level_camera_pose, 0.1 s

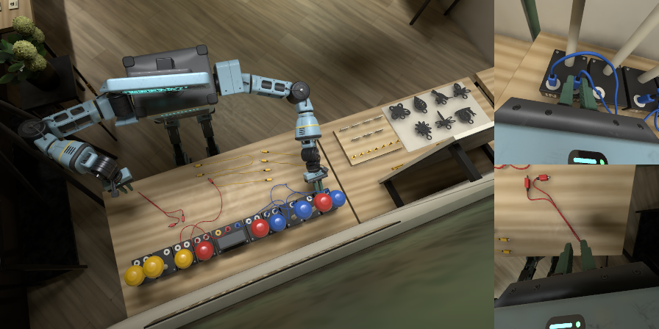R -480 1205 321, 10 98 -16, -85 1 -52, 16. L 435 1342 355, 31 53 -79, -93 1 -36, 13. Base. Camera 2208, 4 94 35, 100 -5 0
R380801330510598484415501448016 L609836339531553421407501464013 B500500500

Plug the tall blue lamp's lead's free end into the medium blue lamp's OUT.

L609838339531554422407501464000
